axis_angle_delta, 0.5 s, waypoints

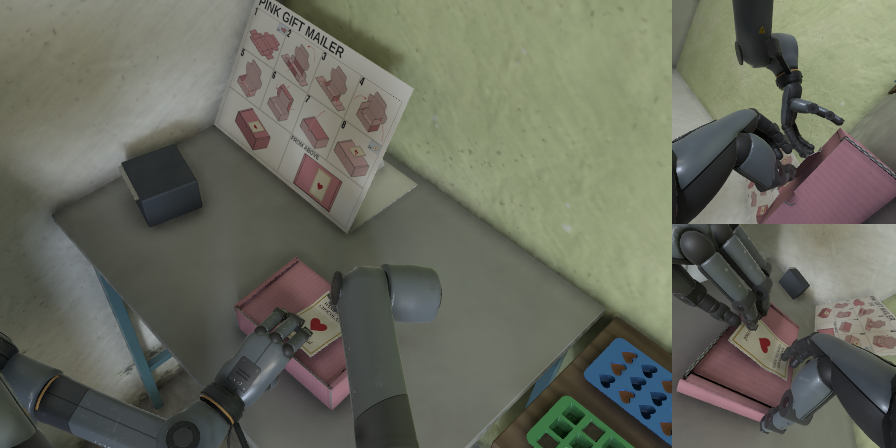R 579 -80 85, 12 -4 -99, 11 99 -2, 84, tips 17 -3 124, 28 97 125, 6 97 125, -17 96 121. L 476 -45 103, 80 29 -52, -56 6 -83, 16, tips 17 -31 123, 25 -62 124, 6 -63 124, -14 -63 120. Base. Camera 138 -507 1024, 44 49 -75, 74 -68 0

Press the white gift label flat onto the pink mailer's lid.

right position: 0.0 -0.2 -1.0; rotation: -0.98 0.15 -0.12 1.9; gripper: 8.3; thumb: 0.0 0.1 0.0; index: 0.0 0.1 0.0; middle: 0.0 0.0 0.0; ring: 0.0 0.0 0.0
left position: -0.1 0.1 -0.1; rotation: -0.02 1.00 -0.08 0.1; gripper: 1.6; thumb: 0.0 0.0 0.0; index: 0.0 0.0 0.0; middle: 0.0 0.0 0.0; ring: 0.0 0.0 0.0
base: 0.0 0.0 0.0
